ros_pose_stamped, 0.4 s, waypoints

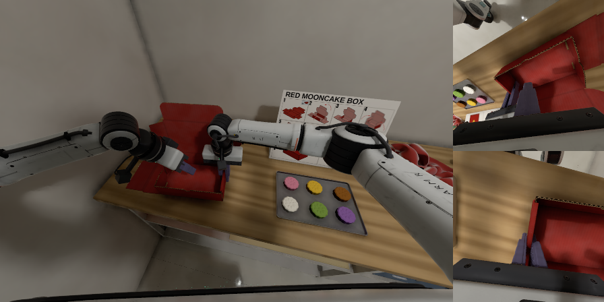R 478 -6 828, -1 -4 -100, 15 99 -4, 9. L 448 110 927, 26 -34 -90, 54 83 -16, 0. Base. Head -2 48. Camera 148 -3 1356, 67 -2 -74, -3 -100 0
right_pose: {position: {x: 0.4776, y: -0.0064, z: 0.8285}, orientation: {x: -0.077, y: -0.997, z: 0.021, w: 0.002}}
right_gripper: {position: 0.0095}
left_pose: {position: {x: 0.4484, y: 0.1098, z: 0.9273}, orientation: {x: 0.260, y: 0.940, z: -0.134, w: 0.175}}
left_gripper: {position: 0.0000}
base: {forward: 0.0000, left: 0.0000, turn_left: 0.000}
head: {pan: -0.031, tilt: 0.838}

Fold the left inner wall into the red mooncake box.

right_pose: {position: {x: 0.4621, y: -0.0993, z: 0.8256}, orientation: {x: -0.077, y: -0.996, z: 0.043, w: 0.005}}
right_gripper: {position: 0.0045}
left_pose: {position: {x: 0.4839, y: 0.1930, z: 0.9297}, orientation: {x: 0.128, y: 0.990, z: -0.036, w: 0.048}}
left_gripper: {position: 0.0005}
